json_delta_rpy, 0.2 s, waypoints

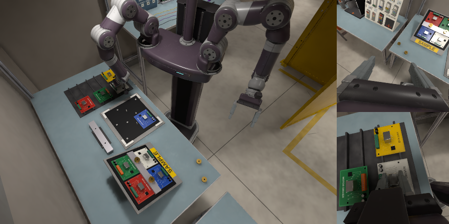R 204 -371 889, -20 -56 -81, -94 34 0, 32. L 213 444 1101, 73 7 -68, 6 -100 -4, 94. Base. Camera 787 373 1835, -49 -28 -83, -52 86 1

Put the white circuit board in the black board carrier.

{"right": {"position": {"x": -0.5, "y": 0.0, "z": -0.3}, "grip": 0.13}, "left": {"position": {"x": 0.0, "y": 0.1, "z": 0.0}}, "base": {"forward": 0.1, "left": -0.1, "turn_left": 0.0}}
